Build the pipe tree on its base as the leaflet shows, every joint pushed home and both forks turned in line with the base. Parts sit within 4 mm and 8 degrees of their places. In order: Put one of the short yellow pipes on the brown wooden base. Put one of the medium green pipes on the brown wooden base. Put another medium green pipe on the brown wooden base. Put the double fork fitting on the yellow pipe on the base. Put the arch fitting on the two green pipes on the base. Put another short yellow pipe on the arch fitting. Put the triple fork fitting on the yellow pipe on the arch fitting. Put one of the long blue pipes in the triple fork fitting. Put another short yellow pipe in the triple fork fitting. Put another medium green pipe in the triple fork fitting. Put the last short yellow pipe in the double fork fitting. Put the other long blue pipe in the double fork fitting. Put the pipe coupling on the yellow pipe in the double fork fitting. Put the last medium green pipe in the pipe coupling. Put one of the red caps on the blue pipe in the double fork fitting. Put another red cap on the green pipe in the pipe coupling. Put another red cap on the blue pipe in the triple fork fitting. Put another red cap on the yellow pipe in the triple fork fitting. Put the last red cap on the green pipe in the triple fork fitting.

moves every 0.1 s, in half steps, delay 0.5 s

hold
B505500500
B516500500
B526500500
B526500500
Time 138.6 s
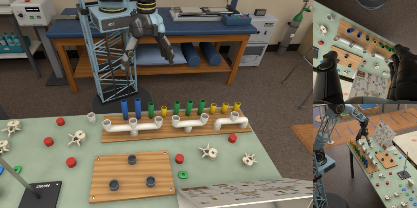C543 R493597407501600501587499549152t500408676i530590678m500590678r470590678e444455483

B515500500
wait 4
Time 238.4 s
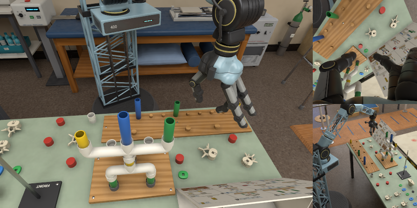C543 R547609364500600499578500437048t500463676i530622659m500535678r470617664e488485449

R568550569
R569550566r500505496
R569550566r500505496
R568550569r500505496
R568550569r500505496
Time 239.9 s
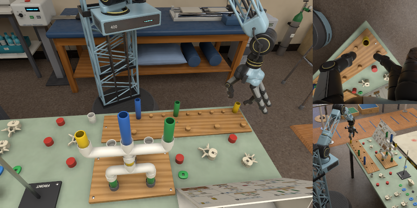C543 R601651418500600500578500437048t500463676i530622659m500535678r470623659e528503465

hold
R500510500t500502500i500503497m500498500r500502498
R500520500t500506500m500495500
R500528500
R500530500t500506500i500503497m500495500
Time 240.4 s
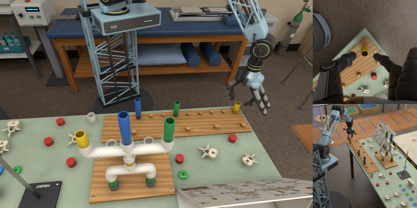C543 R604657422500600500578500437048t500463676i530622659m500535678r470623659e532508467

R498526501t500506500m500495500
R499518498t500505500m500495500
Rt500505500m500495500
R500502500t500505500m500495500
Rt500505500m500495500
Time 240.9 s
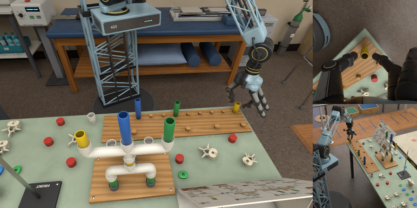C543 R604662422500600500578500437039t500468676i530622660m500531678r470622659e533511466

Rt500505500m500495500
Rt500502499m500497499
Rt500505498i500501499m500491497r500500499
Rt500509496i500497502m500485494r500496503
Rt500510496i500493505m500484494r500493506
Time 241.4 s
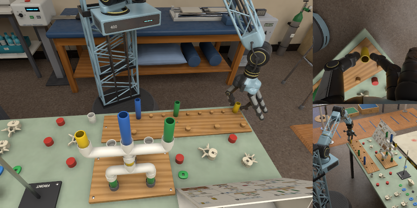C543 R604665422500600500578500437026t500475676i530621660m500524678r470622659e534514465

R500496500t500511496i500493505m500484494r500493505
R498478501i500496503r500495504
R496456499t500510497i500499501r500496503
R484436488500498500500r500494504
R466432477500496500500i500501499r500497502
R442442462500494500500
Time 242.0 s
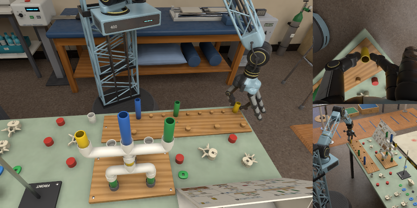C543 R604665422500600500578500437021t500477675i530612667m500522678r470614666e534514465

R424456451500490500500r500499501
R415466445501488502500i500497502
R413472444501488502500i500495503
R413474444500488500500r500501499
R412474442502486499500
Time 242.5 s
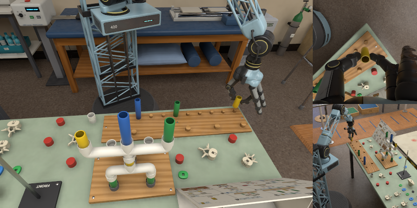C543 R599651418501600499579499439021t500477675i530608670m500522678r470607671e529504466

R412474442502486499500
R412476442500484500500i500498501r500497502
R412474442500484500500
R413476444501486502500
R412476442500486500500
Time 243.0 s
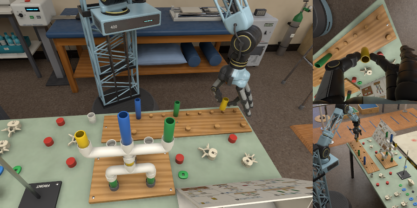C543 R576643403501600499586498448021t500477675i530604673m500522678r470607671e513494458

R412476442500484500500i500498501r500501499
R412476442500484500500
R413476444500486500500
R413474444500486500500i500498500r500498501
R413474444500486500500r500496502
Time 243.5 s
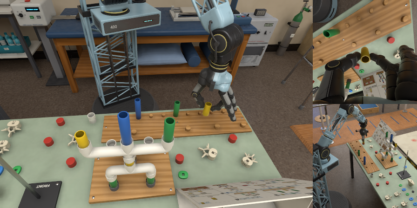C543 R553636387502600499592498462021t500477675i530602674m500522678r470604673e495488450

R412476442500488500500i500498501
R412478442500490500500i500496502r500497502
R412480442500490500500r500497502
R413482444500492500500
R419486448r500499500
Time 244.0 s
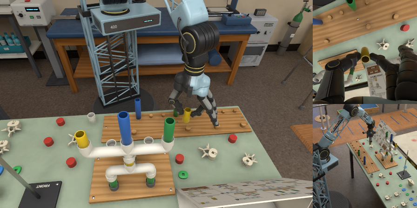C543 R529629371503600499597497476021t500477675i530599675m500522678r470604672e477484444

R429492455
R452504467501500502500
R473514481r500498500
R489512493
Rr500496501
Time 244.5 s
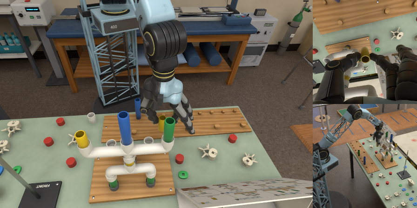C543 R505624355503600500599497485021t500477675i530595676m500522678r470600675e462485439

hold
R500500500
R500502500
R500510500
R501520497497500499500
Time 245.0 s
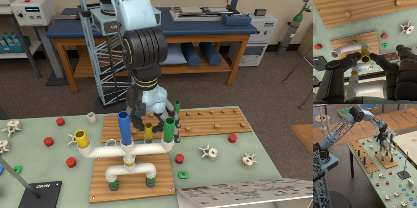C543 R496625349503600500599497485021t500477675i530595676m500522678r470597675e456488435

R501522497
R500520500
R501518502
R500518500
R500518500
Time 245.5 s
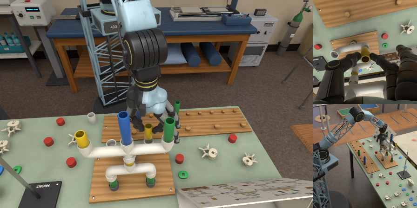C543 R496626349503600500599497485021t500477675i530595676m500522678r470595676e456488435

R500518500
R500516500
R500514500
R500508500
hold
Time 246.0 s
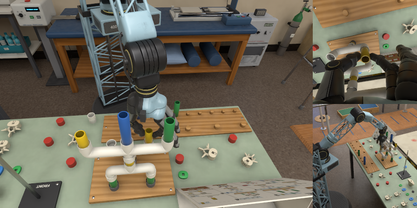C543 R496632349503600499599497485021t500477675i530595676m500522678r470595676e457491433

hold
Rt500507498m500488496
R500498500t500502499m500496499
R500496500t500499500m500501500
hold
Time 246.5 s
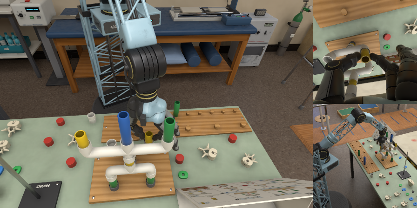C543 R496635349503600499599497485021t500477675i530595676m500522678r470595676e457493432

Rt500499500m500501500
R500496500t500499500
R501480502t500496500i500502499m500502500r500502499
R499462504t500492500i500511494m500506500r500511495
R493448525500496500500t500489500i500517491m500510500r500516491
R488448548501492502500t500490500i500517490m500509500r500521488
R482468575501490502500i500516489r500518488
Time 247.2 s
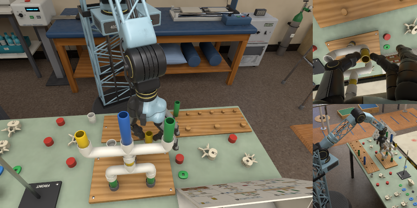C543 R496635349503600499599497485025t500476676i530595676m500524678r470595676e457493432

R480496595501488502500i500513490r500513491
R476516602503486501500i500510492r500506494
R476524602503484501500i500506495r500504496
R475528600501484502500i500503497
R477530600501486502500i500502498
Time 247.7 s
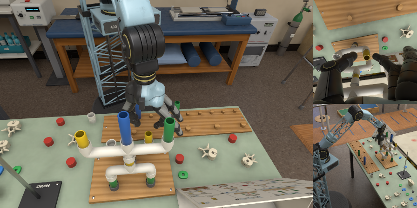C543 R494624356503600499599497489045t500465676i530612667m500533678r470614665e455484438

R476532598503486501500
R478534595503488501500
R479536586503492501500
R484536574501494502500
R488534550
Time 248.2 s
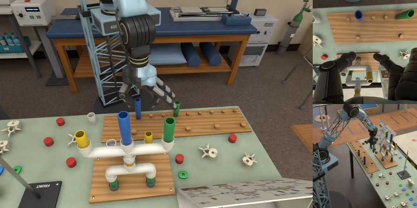C543 R487629383501600499600499503049t500463676i530623658m500535678r470624657e452472450

R492528528
R497516511
hold
R500500500
hold
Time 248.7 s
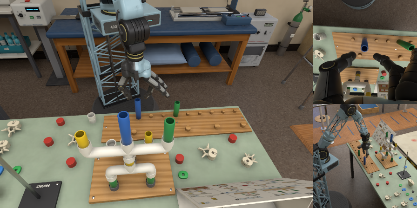C543 R482639406500600499599500511049t500463676i530624657m500535678r470624657e452468455

R499502498t500502500m500498500
R501508496t500505500m500495500
R503518495
R503526495t500505500m500495500
R501528497t500505500m500495500
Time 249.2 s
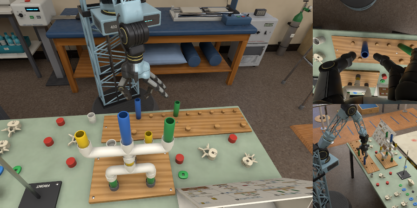C543 R481642409500600499599500511049t500463676i530624657m500535678r470624657e454469454

R500524500t500505500m500495500
R501518502t500505500m500495500
Rt500505500m500495500
Rt500505500m500495500
Rt500505500m500495500
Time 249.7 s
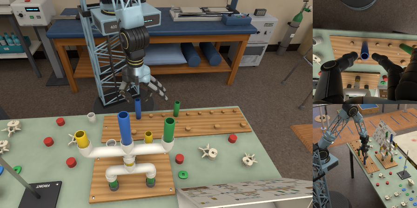C543 R481646408500600500599500511038t500468676i530624657m500530678r470624657e455472451

Rt500505500m500495500
Rt500503499i500499501m500494498r500499501
Rt500506497i500494505m500488495r500494505
Rt500509496i500493506m500483493r500493506
Rt500510496i500492506r500492506
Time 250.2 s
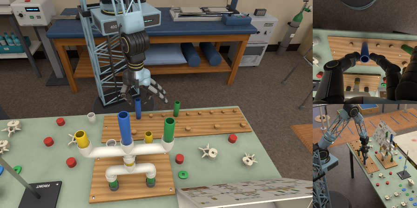C543 R482650408500600499599500511024t500475676i530624657m500523678r470624657e457474448

R500496500t500511496i500492506r500492506
R500480500i500492506r500492506
R499458498t500510497i500492505r500492505
R496438489i500492505m500484494r500492505
R491428471i500492505r500492505
R483432447i500492505r500492505
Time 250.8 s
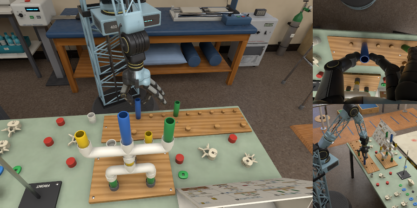C543 R482649408500600499599500511021t500476675i530617663m500521678r470617663e457474448

R478442425i500492505r500492505
R477450413i500492504r500492504
R474452412
R474454412
R474456412i500498501r500498501
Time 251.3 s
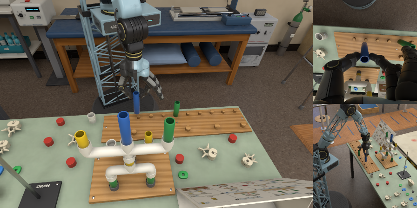C543 R480635403500600499599500511021t500476675i530605671m500521678r470605671e451467456

R474458410
R474458410
R474460410
R475462409
R478468417
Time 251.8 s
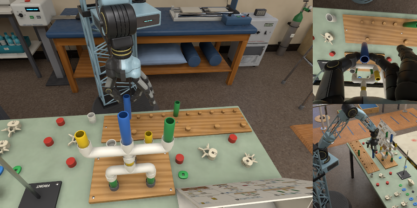C543 R474621380500600500599500511021t500476675i530596676m500521678r470596676e443468455

R480478429
R484496450
R490508469
R496508487
hold
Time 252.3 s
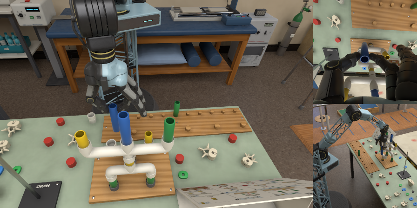C543 R467610355501600500599499511021t500476675i530595676m500521678r470595676e438474447

hold
R500510500497500499500
R502520499
R502522499499500498500
R503520501
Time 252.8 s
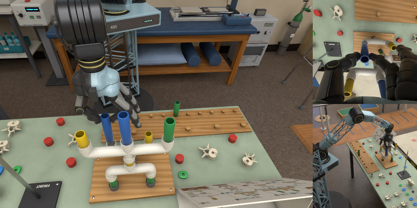C543 R464610345501600500599499511021t500476675i530595676m500521678r470595676e437481441

R500518500
R500516500
R500516500
R500518500
R500518500
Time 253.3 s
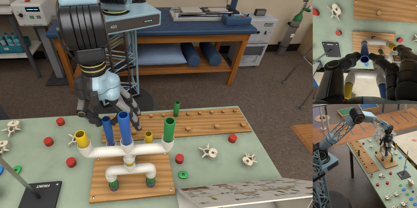C543 R464614345502600499599499511021t500476675i530595676m500521678r470595676e436482440

R500516500
R501508502
hold
hold
R500502500
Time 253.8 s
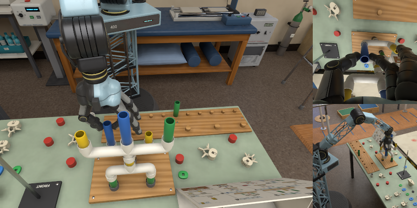C543 R464619345502600499599498511021t500476675i530595676m500521678r470595676e436484438

Rt500508498m500488496
Rt500503499m500496499
R500498500t500499500m500501500
hold
Rt500499500
Rt500499500m500500499
R500496500t500497500m500502500
R501480502t500492500i500510495m500508500r500510495
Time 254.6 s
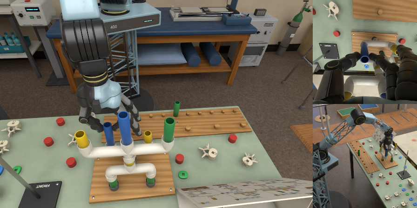C543 R464620345502600499599499511022t500476675i530595676m500521678r470595676e436484438

R499462504t500488500i500517491m500512500r500517491
R488452521t500488500i500523486m500513500r500519489
R475456539t500491500i500516489m500510500r500516489
R462494558502500499500i500511492r500511491
R455538569i500507493r500510492
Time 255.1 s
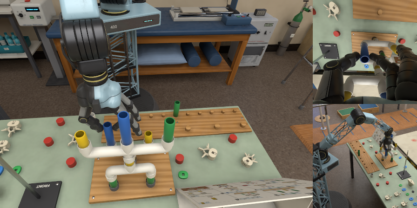C543 R464620345502600499599498511026t500474676i530595676m500523678r470595676e436484438

R451562570i500506495r500507494
R451566572
R454564573501500502500
R455564571r500503497
R453564571
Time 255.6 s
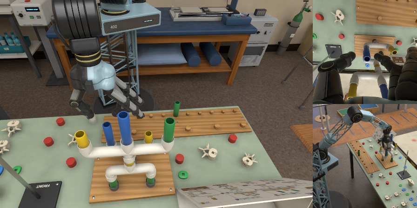C543 R459611353502600499599498511054t500461676i530619662m500538678r470617663e433476446

R453566571
R453566571503500501500
R453566571
R455566571r500504496
R455566571
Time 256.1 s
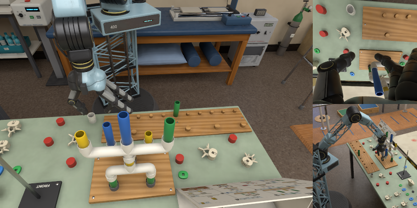C543 R446629372501600499599499511056t500460676i530625657m500539678r470621660e428474449

R460564561
R468558550r500503497
R481548531
R490536516
R497520505r500503497
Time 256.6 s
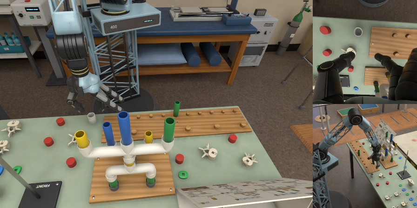C543 R433647392501600500599499511056t500460676i530625657m500539678r470622659e423477447

R499506503
hold
hold
R501510497t500501500m500499500
R501520496t500505500m500495500
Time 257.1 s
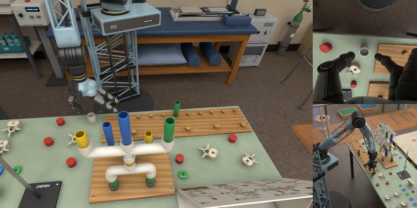C543 R426662403501600500599499511056t500460676i530625657m500539678r470621660e420483441

R501528496
R501530497m500495500
R500526500t500505500m500495500
R500518500t500505500m500495500
R500508500m500495500
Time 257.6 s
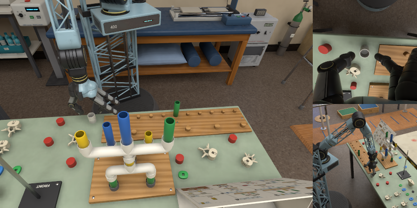C543 R426663403500600500599500511056t500460676i530625657m500539678r470621661e420484440

Rt500505500m500495500
Rt500505500m500495500
Rm500496500
Rt500504500m500496500
Rt500501500m500498500
